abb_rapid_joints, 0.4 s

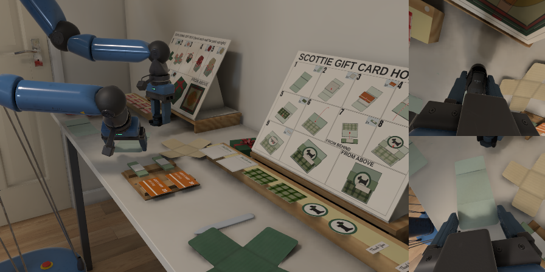R joints 10 2 84 40 -87 -93, 465 -139 43, 10 63 -77, 99 -16 0, 85. L joints -18 27 61 0 -88 56, 571 55 59, -1 0 -100, 61 -79 0, 42. Torso joints 812. Base. Camera 536 -1185 452, 14 93 -35, 99 -15 -1
T_ROB_R: MoveAbsJ [10.1,2.3,83.7,39.9,-87.5,-93.1], vmax, fine, tool0;
T_ROB_R: g_MoveTo 85.4;
T_ROB_L: MoveAbsJ [-18.2,27.3,61.0,0.0,-88.5,55.5], vmax, fine, tool0;
T_ROB_L: g_MoveTo 42.3;
Set_torso [811.8];
Set_base [0.0,0.0,0.0];

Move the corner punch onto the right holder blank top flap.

T_ROB_R: MoveAbsJ [1.1,3.2,88.2,23.1,-88.8,-83.5], vmax, fine, tool0;
T_ROB_R: g_MoveTo 82.0;
T_ROB_L: MoveAbsJ [-18.3,29.7,49.2,0.0,-79.2,55.7], vmax, fine, tool0;
T_ROB_L: g_MoveTo 34.6;
